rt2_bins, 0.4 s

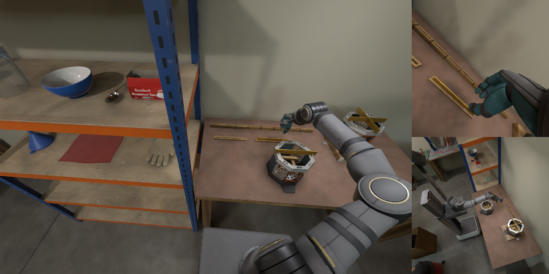R 611 -156 114, -1 2 -100, 100 1 -1, 22, tips 13 22 104, 17 57 106, 3 56 105. Base. Camera 19 165 667, 68 6 -73, 9 -100 0

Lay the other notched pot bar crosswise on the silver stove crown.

0 139 129 91 126 132 129 185 128 128 128 128 128 128 128 128 128 128 128 128
